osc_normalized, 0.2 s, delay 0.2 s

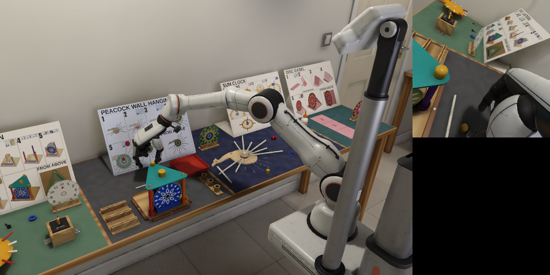R 737 386 80, 0 -1 -100, 34 94 0, 25, tips 21 33 177, 21 99 178, 9 62 106, -14 57 93, -30 56 84. Base. Camera -470 898 923, 73 -49 -48, -55 -84 2

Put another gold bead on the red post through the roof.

[-0.001, 0.003, -0.057, 0.000, 0.000, 0.000, 0.63, 0.000, 0.000, 0.000, 0.000, 0.000, 0.000, 0.000, 0.000, 0.000, 0.000, 0.000, 0.000, 0.000, 0.000, 0.000, 0.000, 0.000, 0.000]
